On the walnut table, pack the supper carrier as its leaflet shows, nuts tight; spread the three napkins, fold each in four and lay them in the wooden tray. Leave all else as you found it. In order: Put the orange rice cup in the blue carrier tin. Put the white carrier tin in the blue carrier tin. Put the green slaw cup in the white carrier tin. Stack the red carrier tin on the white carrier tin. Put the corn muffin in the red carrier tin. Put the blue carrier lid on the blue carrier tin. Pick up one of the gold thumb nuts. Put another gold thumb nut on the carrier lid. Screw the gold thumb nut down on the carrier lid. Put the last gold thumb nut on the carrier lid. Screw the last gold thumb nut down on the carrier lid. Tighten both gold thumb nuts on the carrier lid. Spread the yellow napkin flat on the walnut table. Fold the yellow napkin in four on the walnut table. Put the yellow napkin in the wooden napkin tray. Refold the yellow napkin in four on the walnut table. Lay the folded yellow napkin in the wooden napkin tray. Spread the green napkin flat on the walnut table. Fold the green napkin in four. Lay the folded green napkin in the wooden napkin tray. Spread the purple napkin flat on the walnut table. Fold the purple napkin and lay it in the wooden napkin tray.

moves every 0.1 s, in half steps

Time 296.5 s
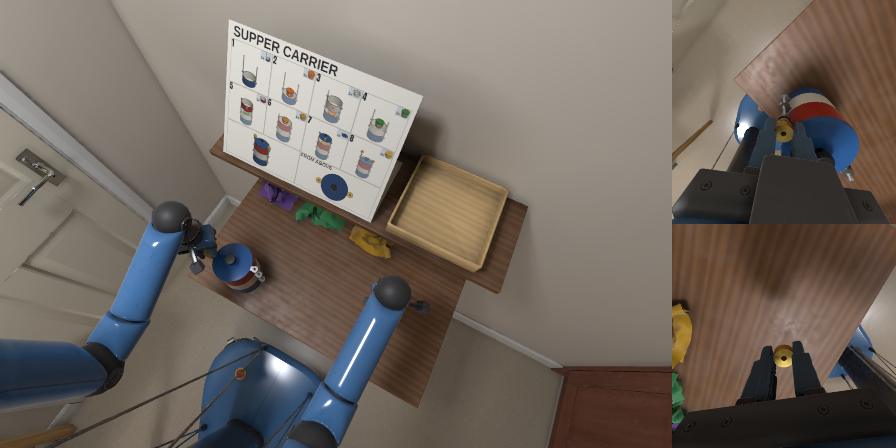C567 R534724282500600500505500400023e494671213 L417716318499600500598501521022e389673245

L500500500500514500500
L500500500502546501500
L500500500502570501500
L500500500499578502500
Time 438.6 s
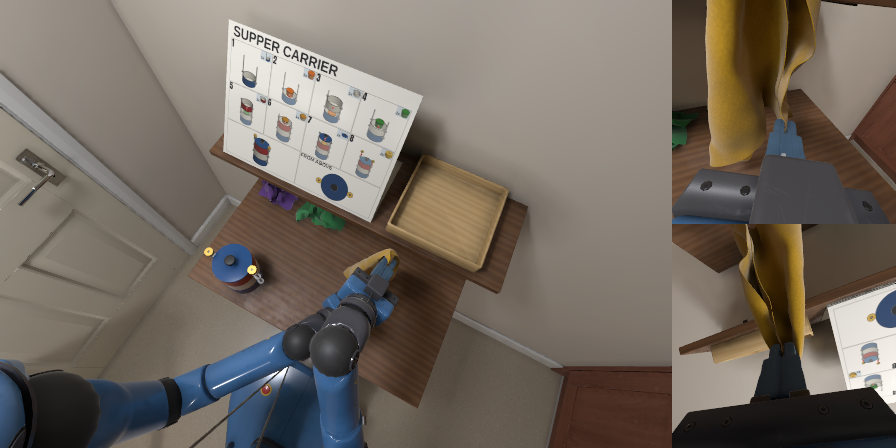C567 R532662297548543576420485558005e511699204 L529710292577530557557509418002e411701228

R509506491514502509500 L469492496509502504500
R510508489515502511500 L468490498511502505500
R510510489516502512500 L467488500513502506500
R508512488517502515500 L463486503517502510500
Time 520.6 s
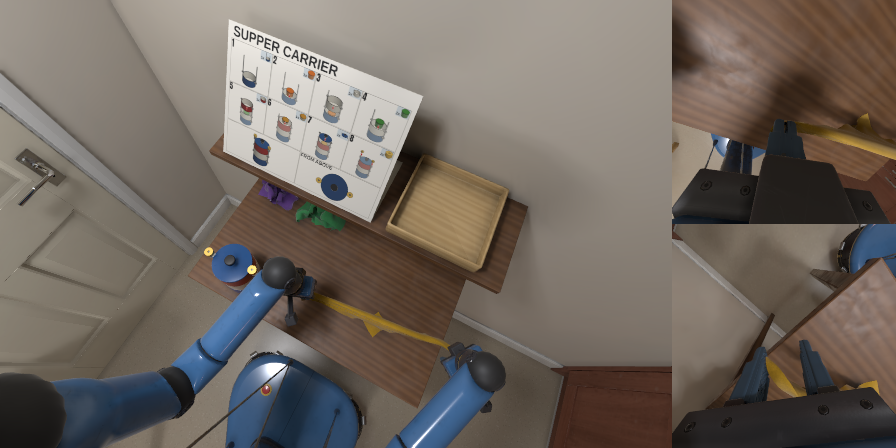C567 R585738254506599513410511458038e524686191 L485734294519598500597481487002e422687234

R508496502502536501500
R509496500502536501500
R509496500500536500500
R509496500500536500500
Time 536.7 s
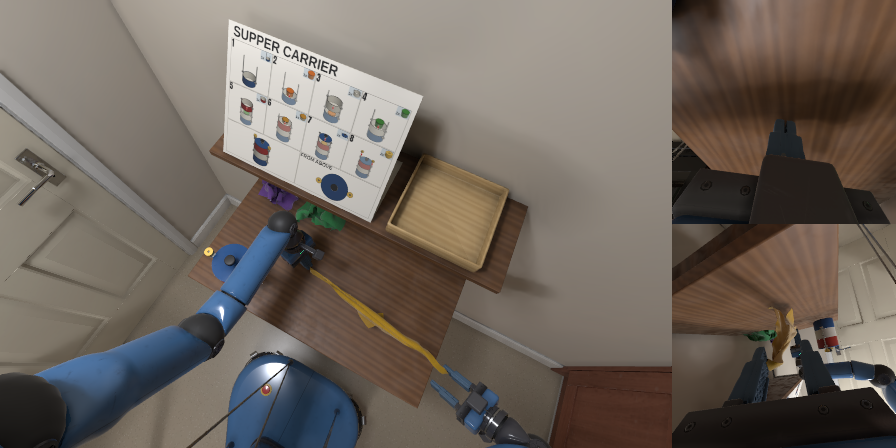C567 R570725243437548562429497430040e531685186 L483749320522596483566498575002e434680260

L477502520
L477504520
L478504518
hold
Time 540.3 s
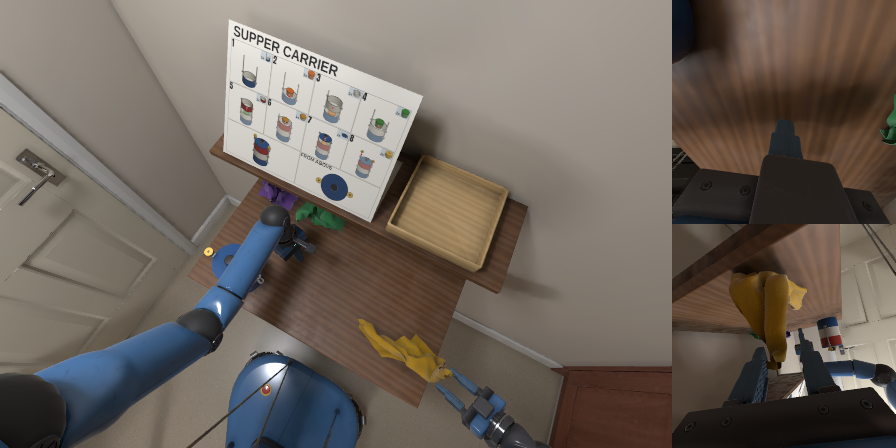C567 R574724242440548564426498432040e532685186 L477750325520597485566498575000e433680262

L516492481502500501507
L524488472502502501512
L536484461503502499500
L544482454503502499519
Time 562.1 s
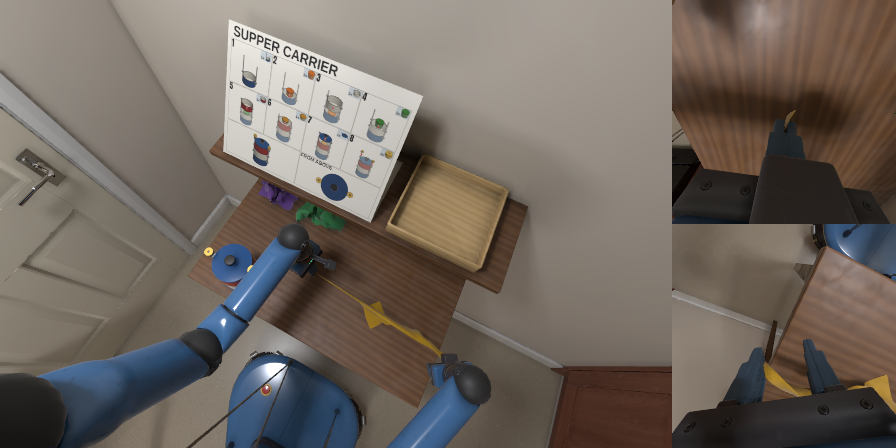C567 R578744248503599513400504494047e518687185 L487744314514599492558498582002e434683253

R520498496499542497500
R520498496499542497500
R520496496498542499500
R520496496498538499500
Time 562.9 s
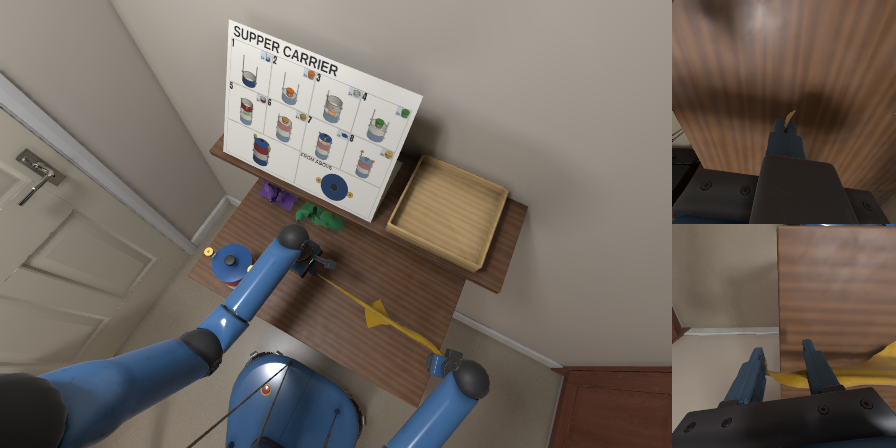C567 R577744250504599513404500529045e519686186 L487744314514599492558498582002e434683253

hold
hold
R525498485
R527498484
R530498483
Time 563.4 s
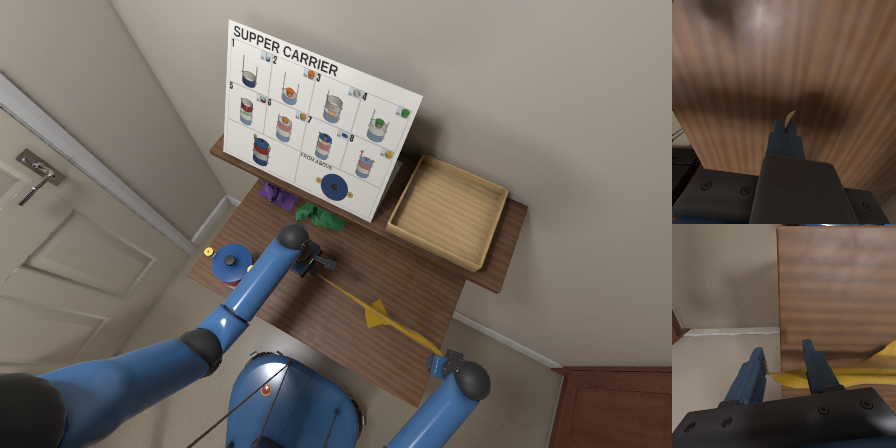C567 R578744250503599514405499530045e519686186 L487744314515599492558498582002e434683253

R530496483
R531496481
R531496481
hold
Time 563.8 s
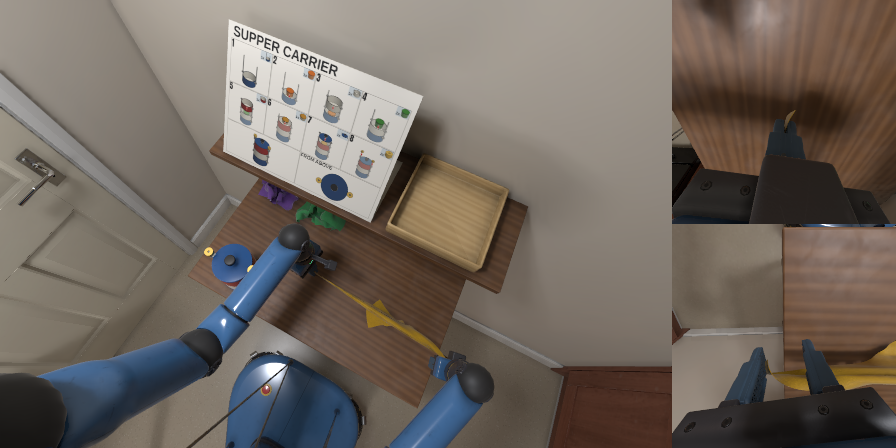C567 R579744249503599514405498530044e519686186 L488744314515599492558498581002e434683253

hold
R526498486
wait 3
R527496484
hold
R527496484
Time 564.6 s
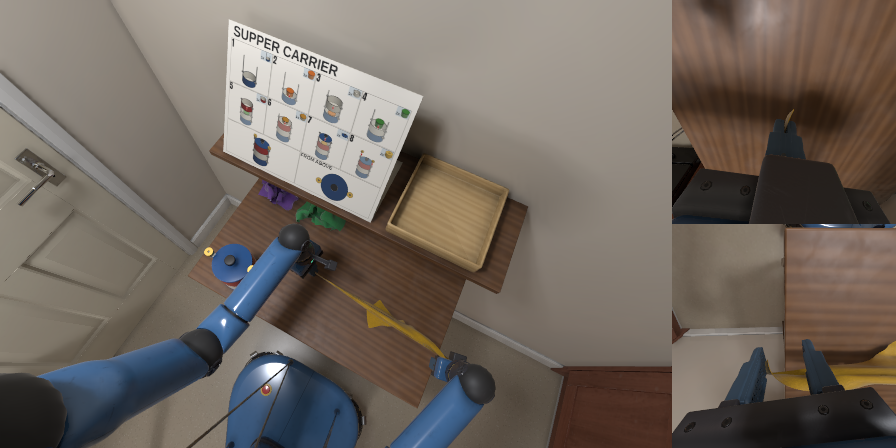C567 R579744248502599514404498530044e519686186 L488744313515599492558498581002e434683253

R529498485
R529498485
R527496484
R527496484
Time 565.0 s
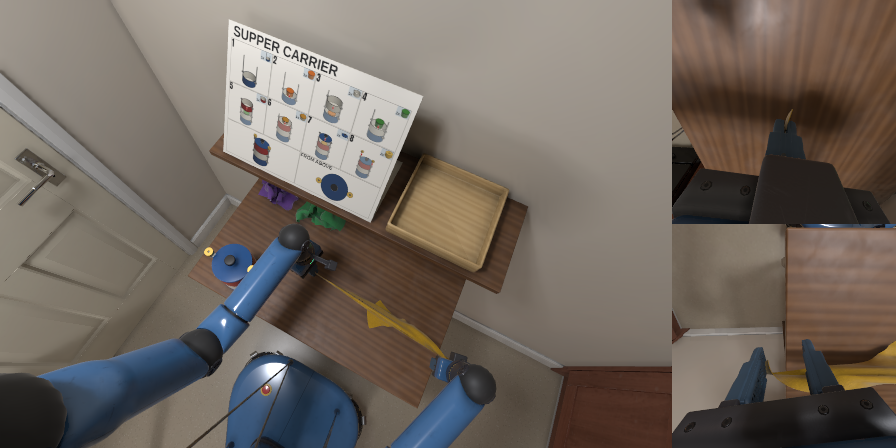C567 R580744248502599514404498529044e519686186 L488744313515599492558498581002e434683253

hold
hold
hold
hold
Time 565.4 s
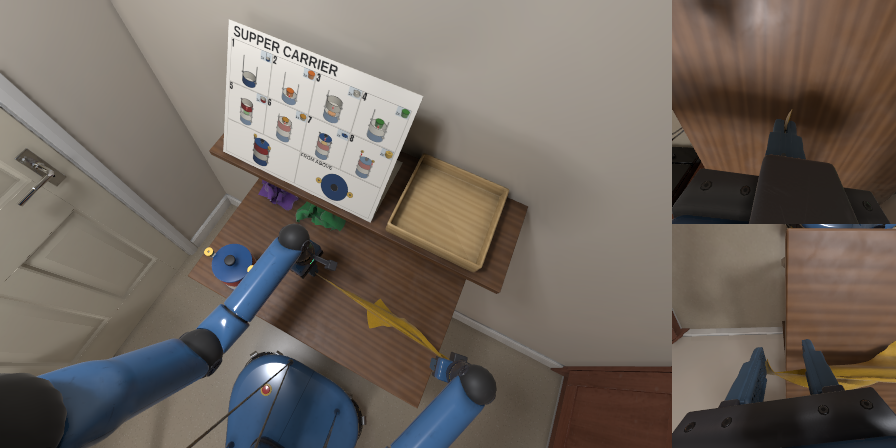C567 R580744248502599514404498529044e519686186 L488744313515599492558498581002e434683253

hold
hold
hold
R527496484
R530496483
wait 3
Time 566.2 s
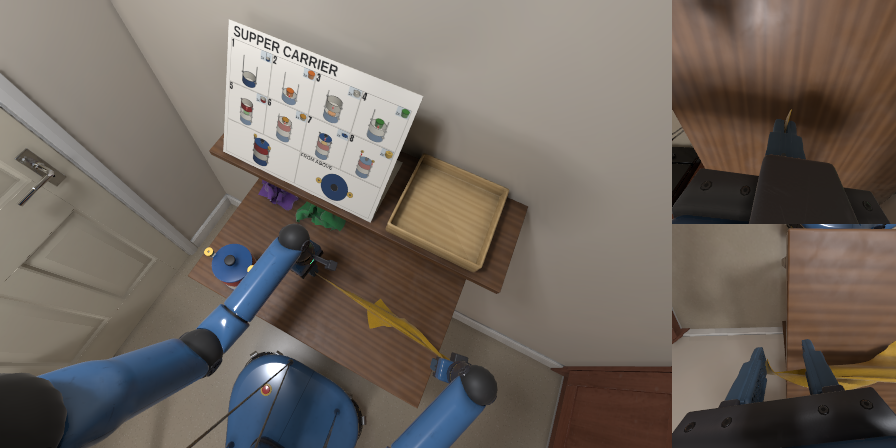C567 R580744248502599514404498529044e519686186 L488744313515599492558498581002e434683253

R527498484494510489500
R528498482493508486500
R529500480491504482500
R529500480489498477500
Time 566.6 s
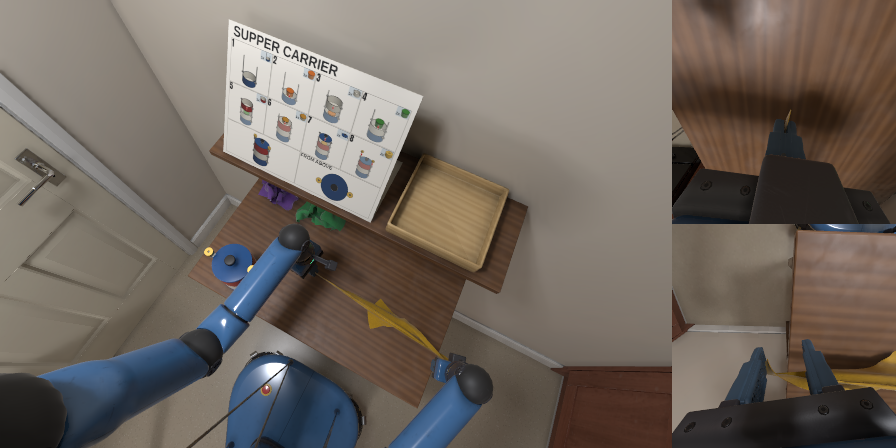C567 R580745247507599512403504525044e518686185 L488744313515599492558498581002e434683253

R529500480486496474500
R531500481484494473500
R530500479481494474500
R528500478478494476500
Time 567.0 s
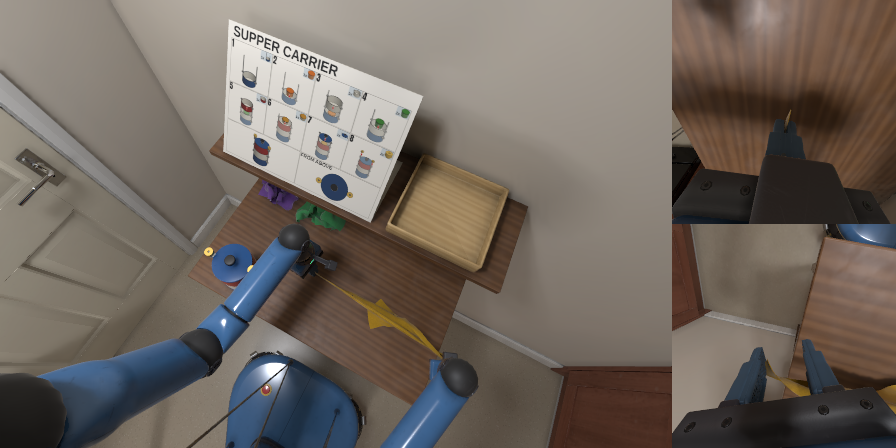C567 R581745246521598505403520510045e516687184 L488744313515599492558498581002e434683253

R526500477474496481500
R526498477472496485500
R526496477471496486500
R526498477471496486500
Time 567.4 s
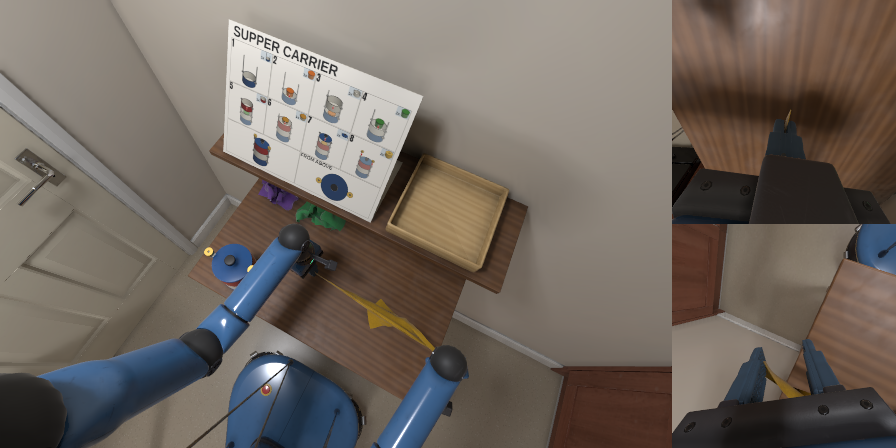C567 R582745245527596493404527496045e517687186 L488744313515599492558498581002e434683253

R526498477473496487500
R525498474474494485500
R525498474476492485500
R527498475478492485500
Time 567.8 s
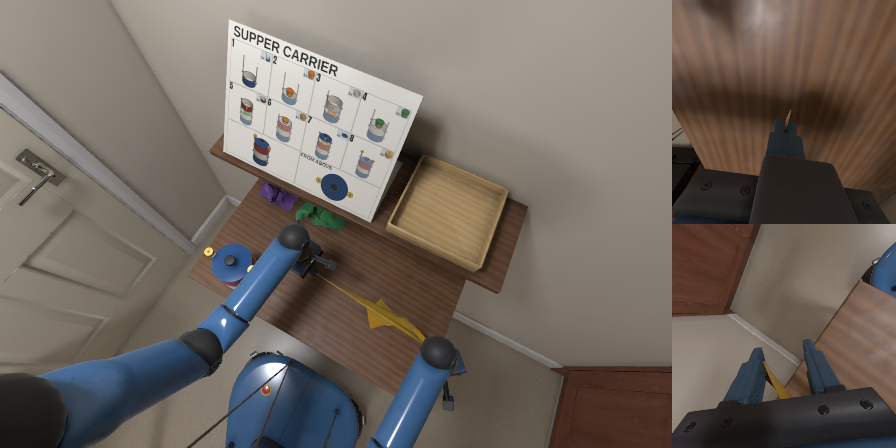C567 R583744244537591482409532475046e518686187 L488744313515599492558498581002e434683253

R527500475477492487500
R527500475477492487500
R528498473477490487500
R528498473477490487500
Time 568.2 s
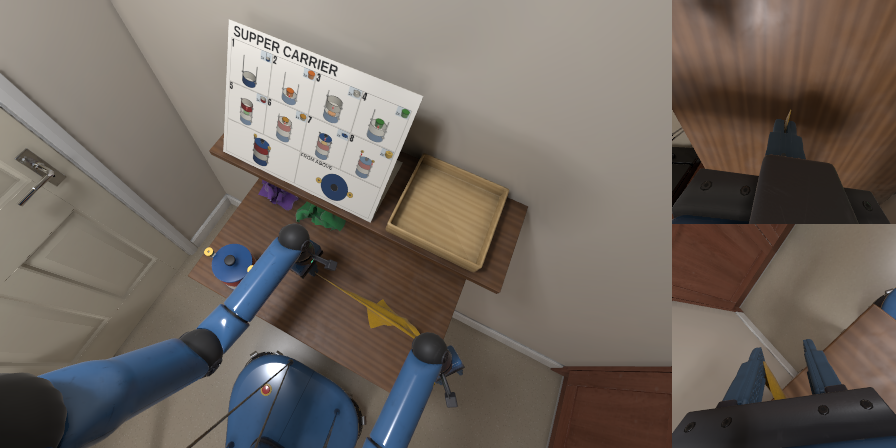C567 R584743243546586476416532456047e518686187 L488744313515599492558498581002e434683253

R528498473477492487500
R527498475475494486500
R525498474475494486500
R527496475476494489500
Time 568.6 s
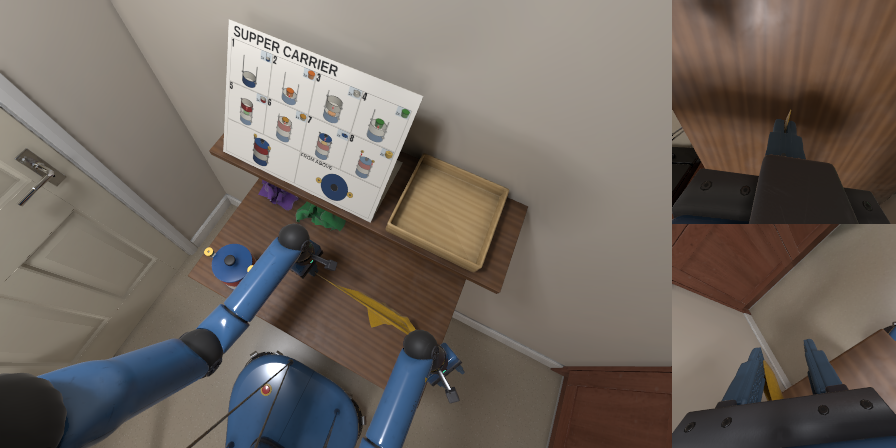C567 R585742242555579472426530439049e517686187 L488744313515599492558498581002e434683253

R527498475476496489500
R525498474477498487500
R525498474478502485500
R525498474481504484500
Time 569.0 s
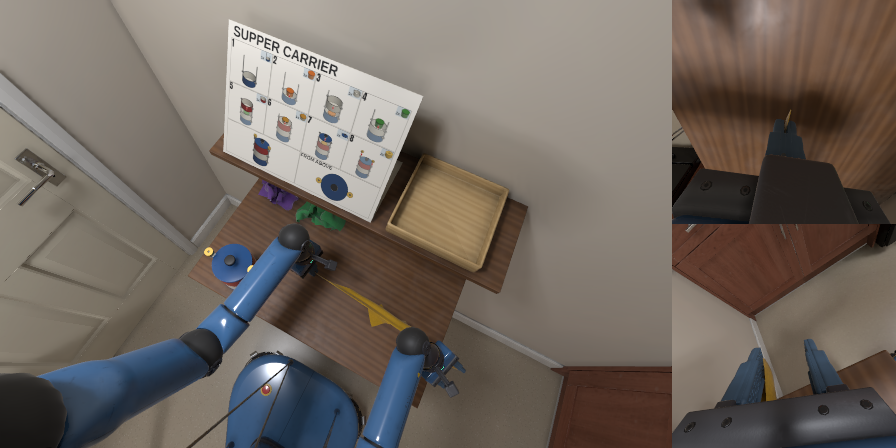C567 R586741241563571468435525428050e517686188 L488744314515599492558498581002e434683253

R523500475481506484500
R513502486484506486500
R504496497489502486500
R500496500491500487500
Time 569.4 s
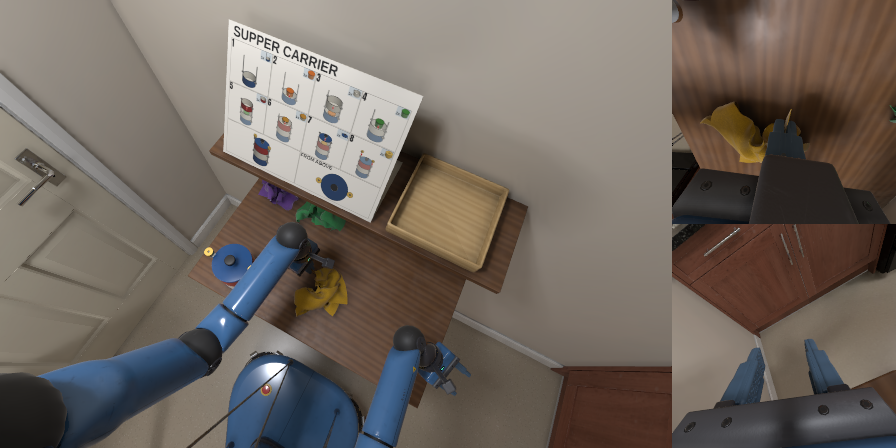C567 R590741238569560461437525427050e518686190 L485744315512599494557498582002e433683253

R498498499492500489500
R501498498493502490500
R501498498494502493500
R500498500498500495500
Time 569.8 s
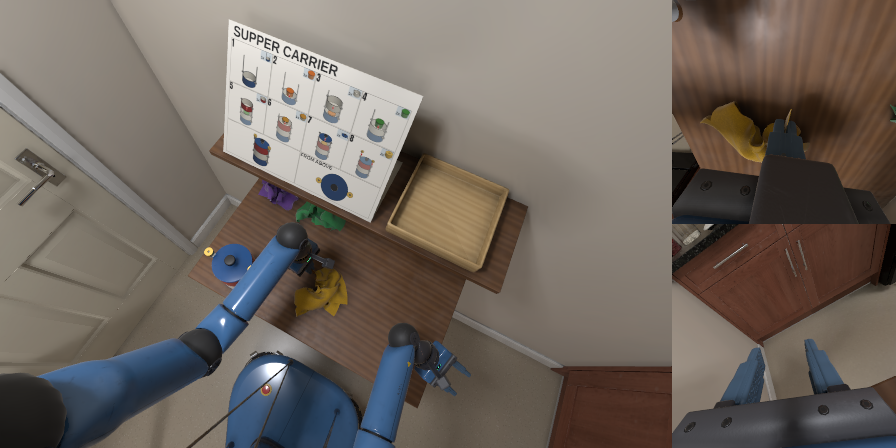C567 R590741238573554457438525426050e519686192 L485744315512599494557498582002e433683253

hold
R498500499500500500500
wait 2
R497500501502502501500 L500500500499500497500
R491500505504504502500
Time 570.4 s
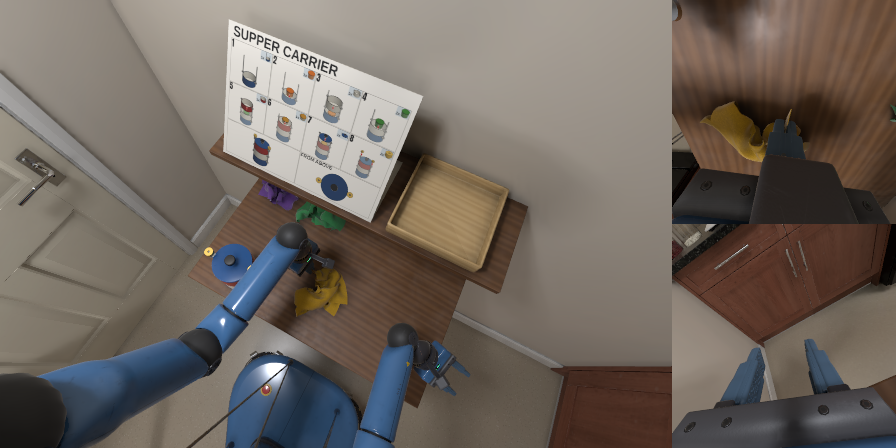C567 R589741238573553458438526426050e519686192 L485744315512599494557498582002e433683253

R482498509507506503500 L500498500498498495500
R472498513514508504497 L500498500500496491500
R463498518517510506500 L500498500499496488500
R455500521521514508500 L499498497498496486500
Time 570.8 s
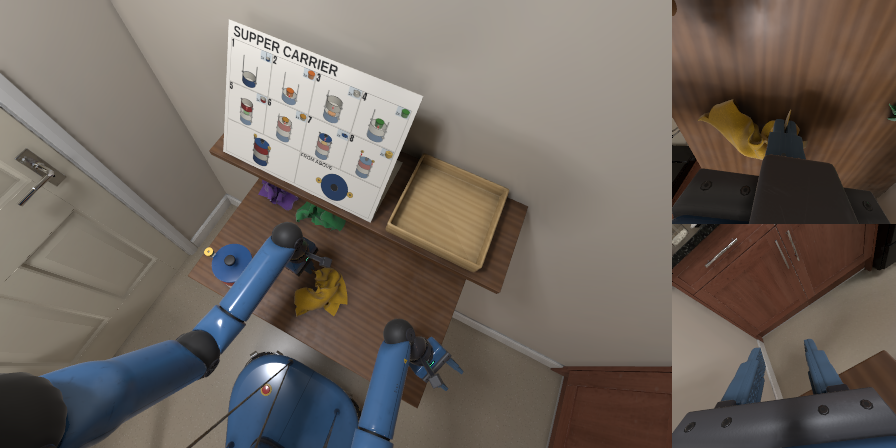C567 R583741241569560459433531433047e518686192 L485744315519598493555495583002e432683252

R451498524523516508500 L501496498498496486500
R451498525523516508497 L502498501498496486500
R450498527524516509500 L502498501498494486500
R447498528524518509500 L500498500498494486500
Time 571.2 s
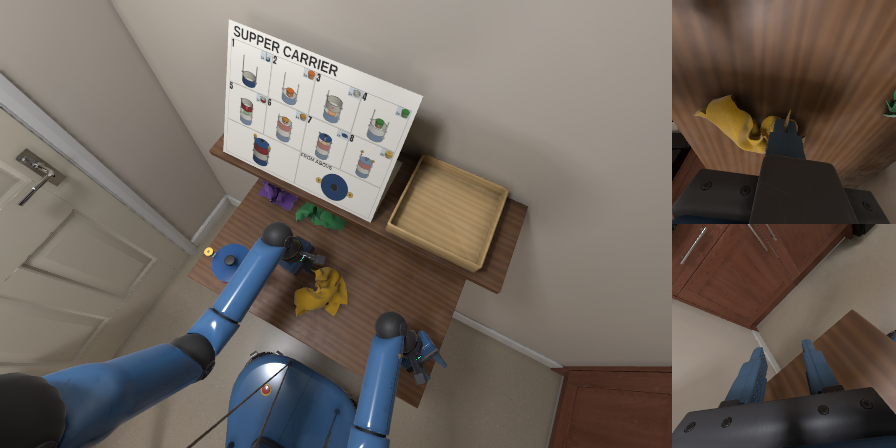C567 R574740246561569462424536445044e517686193 L485743315528596492552491585002e429684250

R448498526523518508500 L500498500499494484500
R450498527524516509500 L501498498499496484500
R450498527524516509500 L500498500498496486500
R450498527522516510496 L502496501498494486500
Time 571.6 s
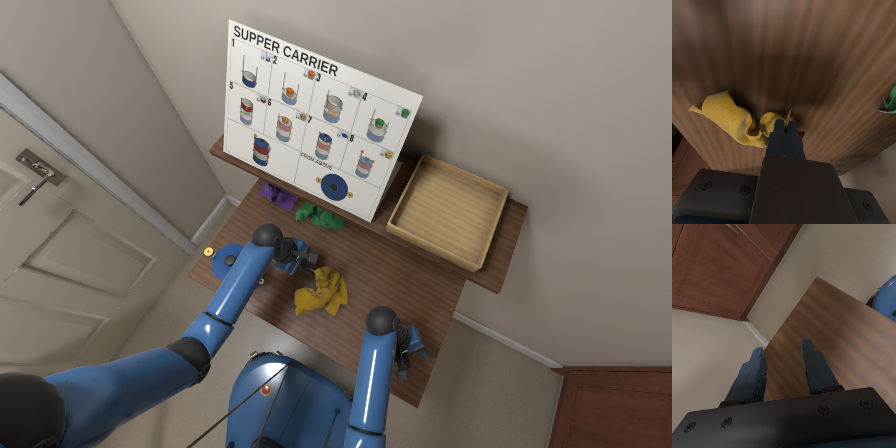C567 R561740253550581469415540465044e517686193 L486743315541591492547486587002e427685248

R449498529522516510500 L502496501498494486500
R449500529522516510495 L502498501500496487500
R447502528520518509500 L501498498499496488500
R446502530517518510500 L501498498498496490500
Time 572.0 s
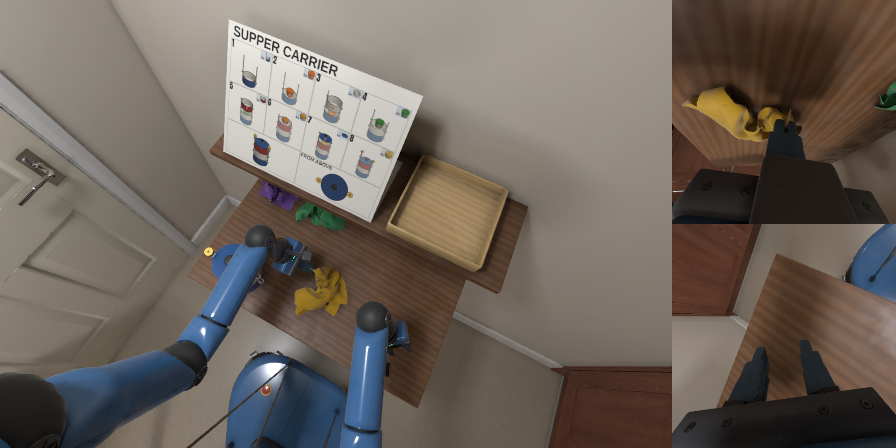C567 R549740259541588477409538483039e516686194 L486742315550586493542483589002e425685246

R446502530514518513500 L500498500499498493500
R445504532514518513497
R445504532514518513500 L500500500501500498500
R444504531511518514500
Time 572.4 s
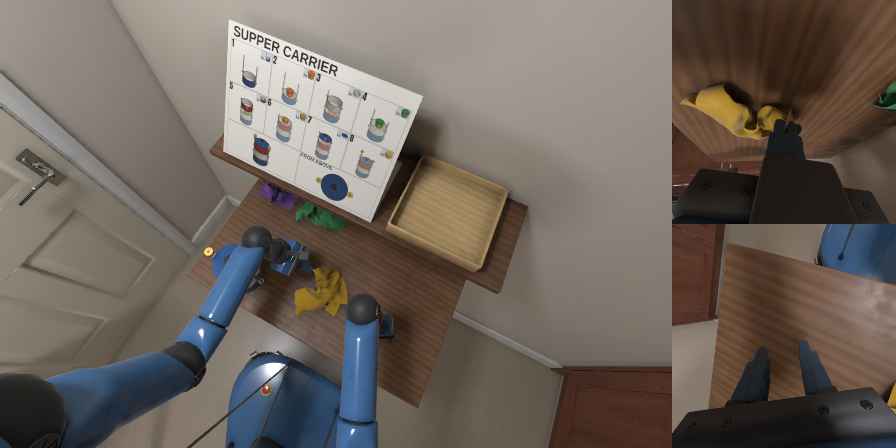C567 R537741266530594482405530499036e515685197 L486742315553585493541482589002e425685246

R444504531511518514500
R445504532512518512500
R446506530512520512500
R444504531513520515497
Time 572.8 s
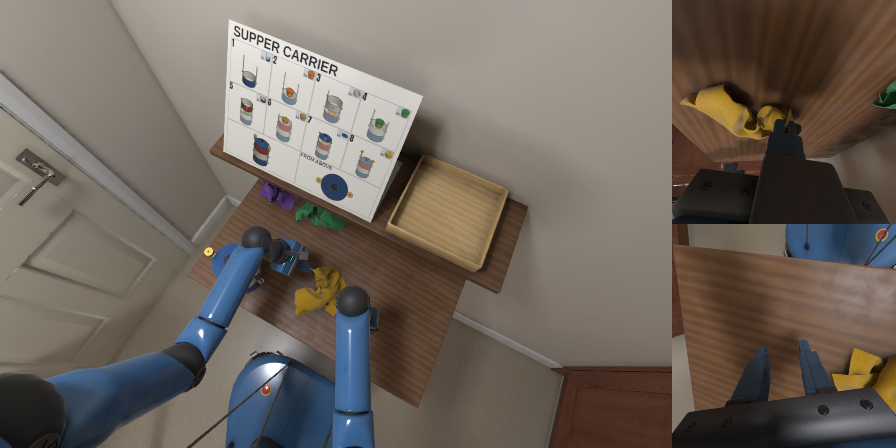C567 R526742272520597486403522513036e514685201 L486742315553585493541482589002e425685246

R443502533513518515500
R445504532511518514500
R447506533512518512495
R448504531512516512500
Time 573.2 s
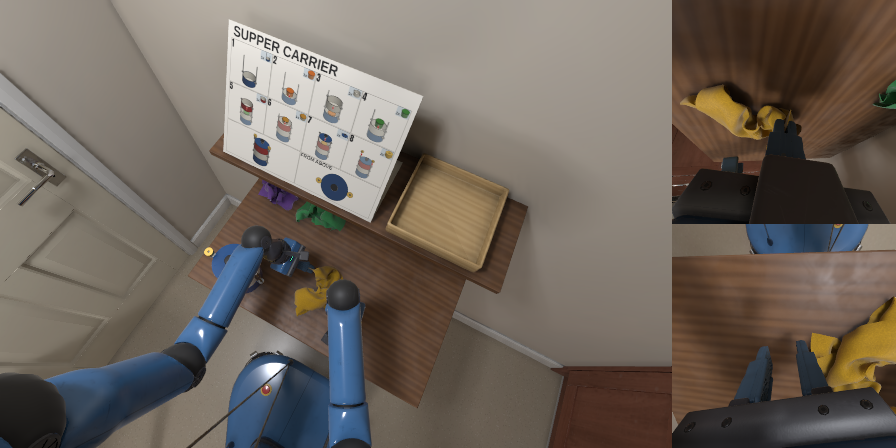C567 R512743281507600494405509531031e513684204 L486742315553585493541482589002e425685246

R455508525510514511500
R466510521507512508500
R475512515505506504500
R484514510503502504500
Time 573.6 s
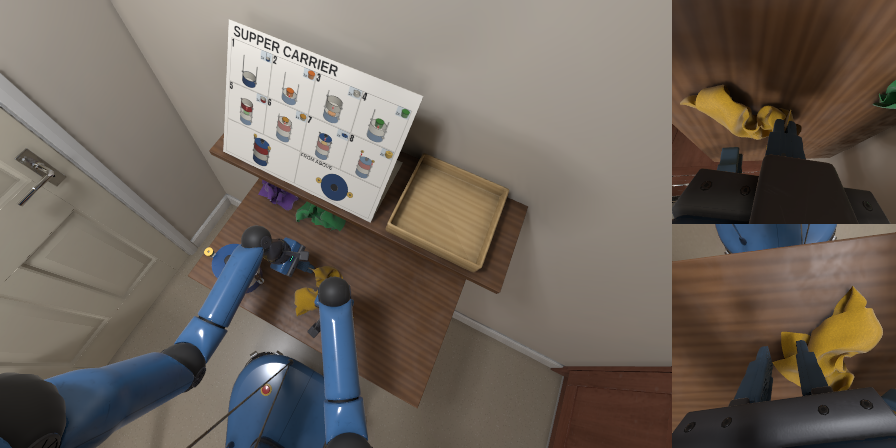C567 R504745285501600499408501539031e512683206 L486742315553585493541482589002e425685246

R490514507
R494512504
R497508501
R498506499
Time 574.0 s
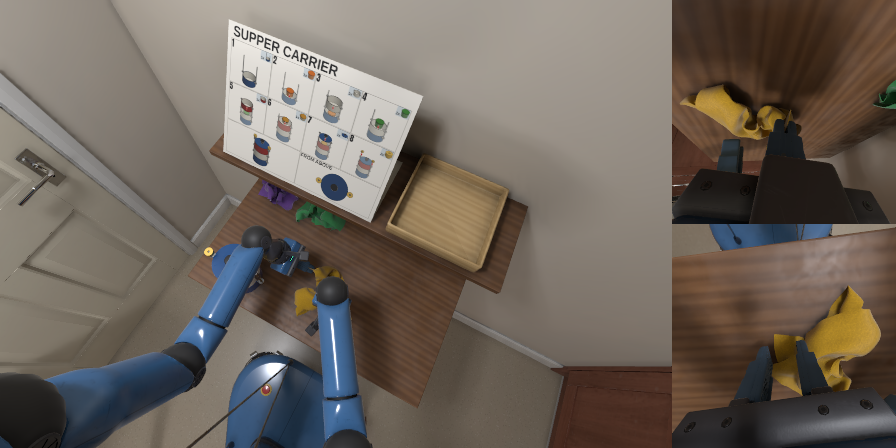C567 R503748286500600499408500539031e512683207 L486742315553585493541482589002e425685246

hold
hold
hold
R500502500
R500506500
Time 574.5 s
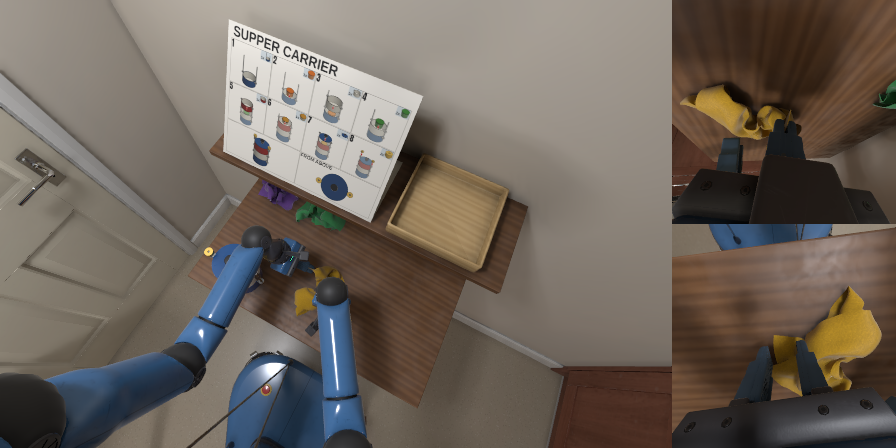C567 R503748286500600499408500539031e512683207 L486742315553585493541482589002e425685246

R499514502
R499520502
R499522502
R498522504
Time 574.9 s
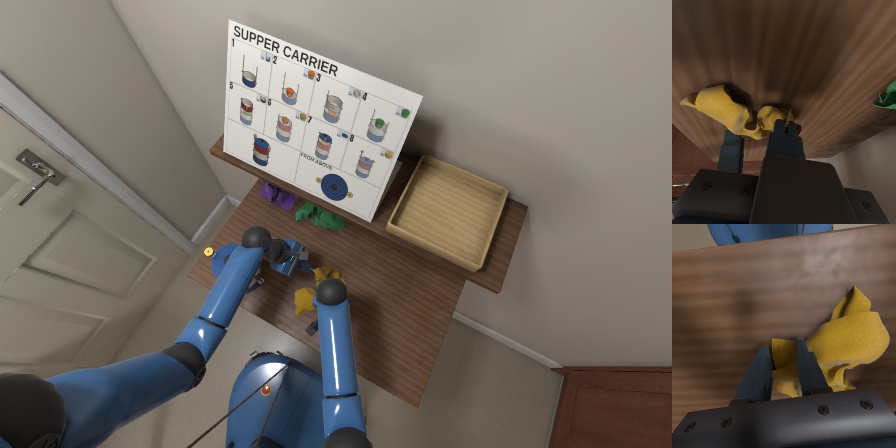C567 R502752287500600499408500539031e511683208 L486742315553585493541482589002e425685246

R498520504
R499520502
R500516500
R499510502
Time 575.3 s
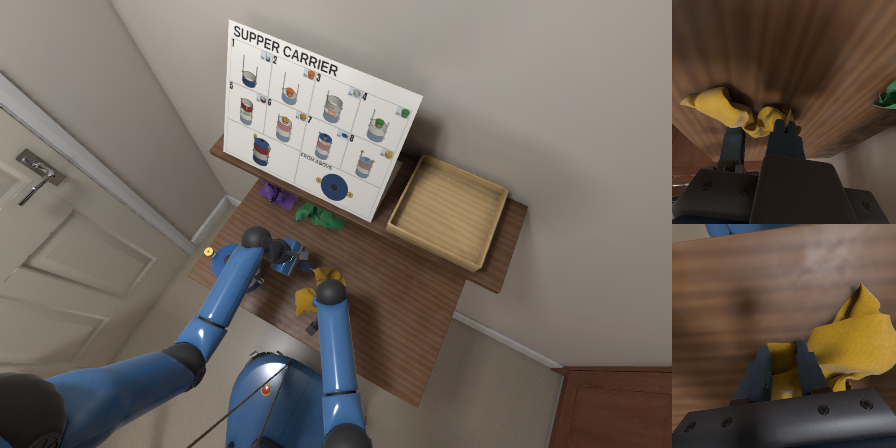C567 R502757287500600499408500539031e511682210 L486742315553585493541482589002e425685246

hold
hold
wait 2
R501502498
hold
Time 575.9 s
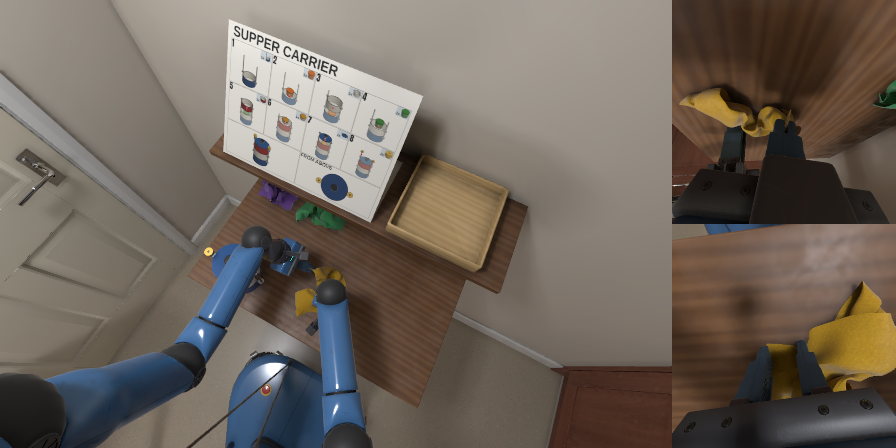C567 R502757287500600500408500539031e511682210 L486742315553585493541482589002e425685246

R500502500
R500504500500502500492
hold
hold
hold
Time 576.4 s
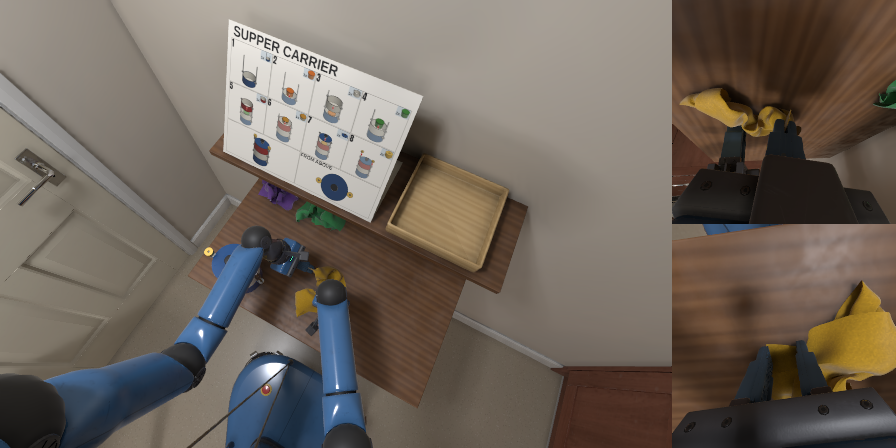C567 R502758288500600500408500540025e511682210 L486742315553585493541482589002e425685246

R501504498
hold
R501506498500500500497
hold
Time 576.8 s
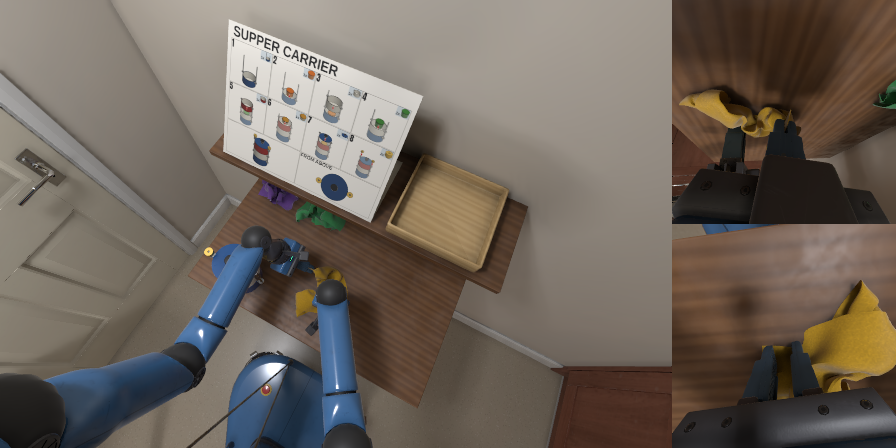C567 R502758288499600500408499540021e511682210 L486742315553585493541482589002e425685246

R504504497498500499494
hold
R501504498499500497495
hold
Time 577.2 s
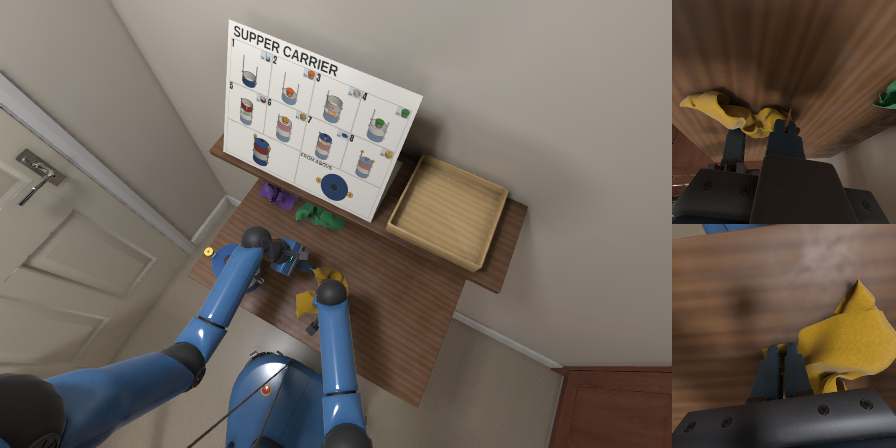C567 R502758288500600501408499540010e511682210 L486742315553585493541482589002e425685246

R502506496498500499497
hold
R502504496498500499497
hold
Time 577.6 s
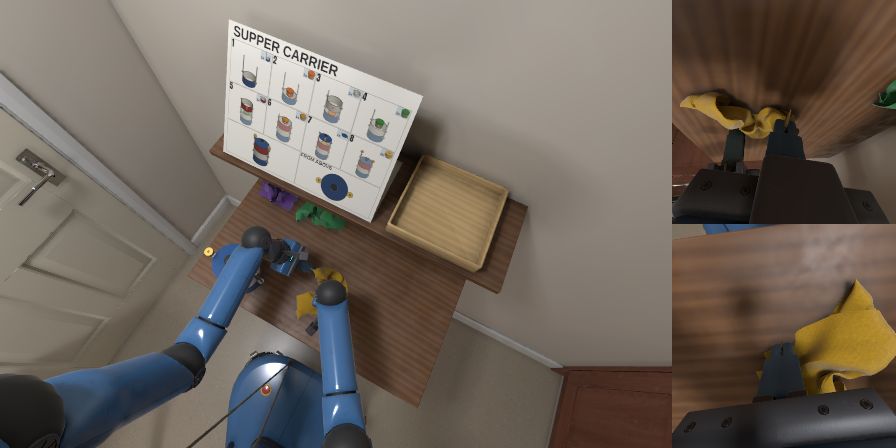C567 R502758288500600500408500540002e511682210 L486742315553585493541482589002e425685246

R501506498498500499504
hold
hold
hold
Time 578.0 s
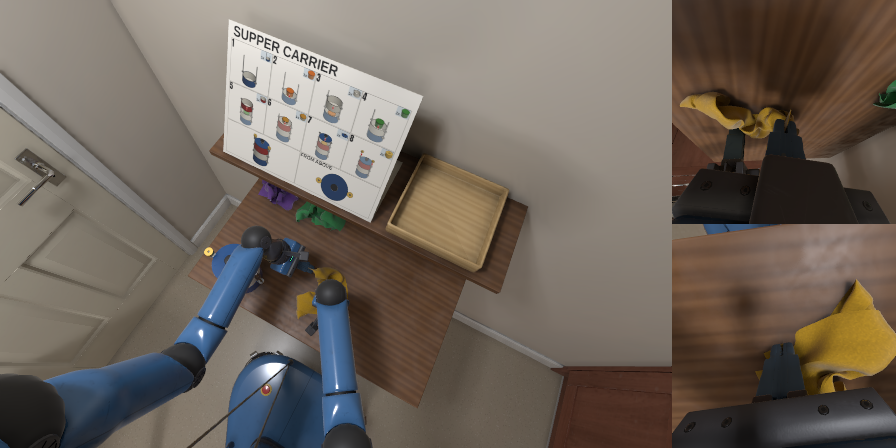C567 R502758288500600500408500539002e511682210 L486742315553585493541482589002e425685246

hold
hold
R501506498500500500497
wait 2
R501506498498500499507
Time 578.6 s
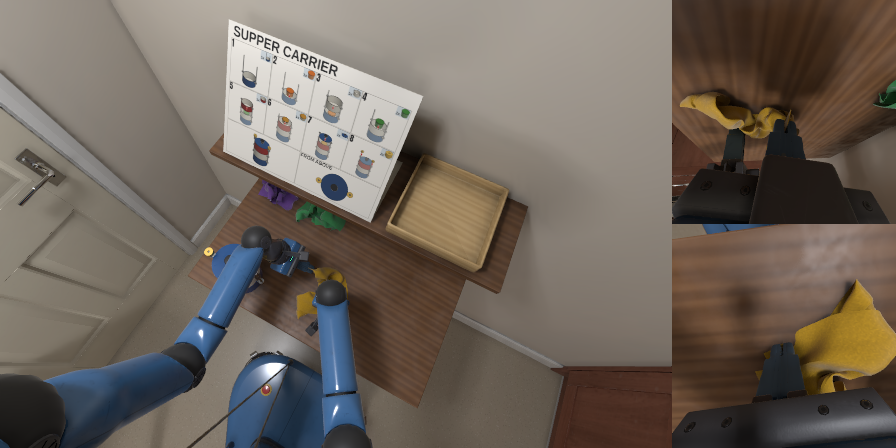C567 R502758288500600501408499539002e511682210 L486742315553585493541482589002e425685246

hold
R501506498498500499507
hold
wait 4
R504504497
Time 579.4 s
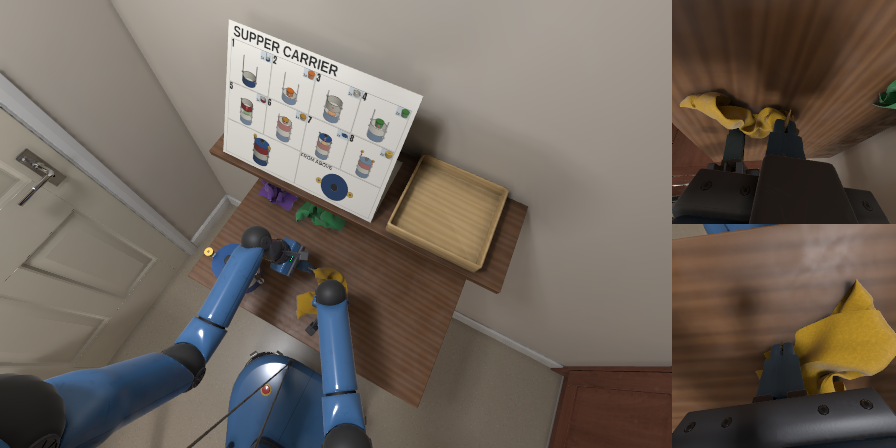C567 R502758288500600500408500539002e511682210 L486742315553585493541482589002e425685246

R506502496500498500500 L502498501
R510498493503494499500 L500494500503500499500
R513492491503490499500 L501492498504500500500
R517486488503488499500 L500490496506500501500
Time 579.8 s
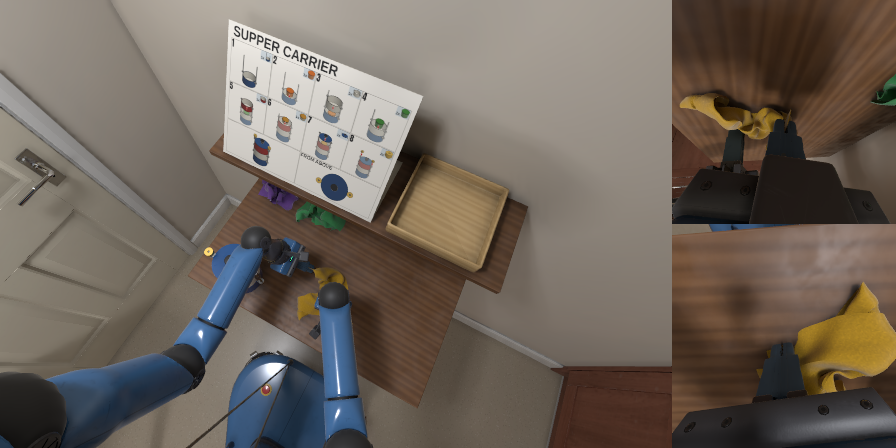C567 R504756286500600502406499534002e512683207 L486741315553585495541480589002e424685245

R518482486505486498500 L502488496507500499500
R519480487508484497500 L502486496510500498500
R519478487508482497500 L502482496512502499500
R520474490509480495500 L501480494512502499500
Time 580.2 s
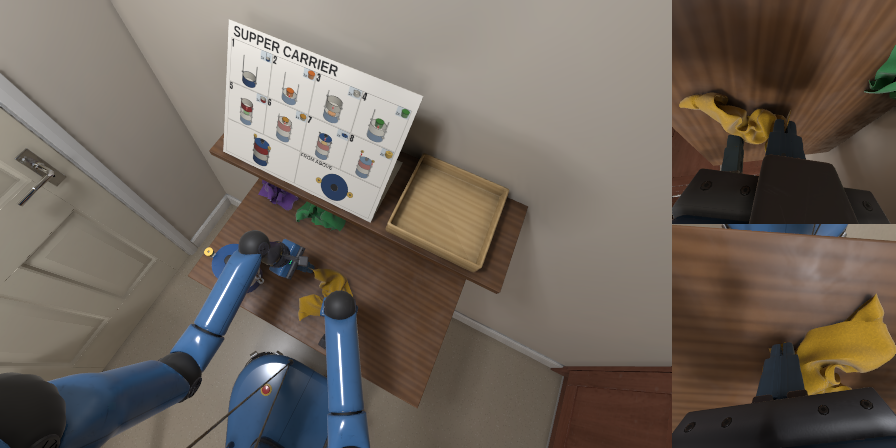C567 R509752283501600508402500522002e513685200 L486737314554584501542473587002e423686241

R523472489511480492500 L502478492514504498500
R523468489513480491500 L502474490517504497500
R523464489516478490500 L503470488518504495500
R523462489518476491500 L501468487520504496500
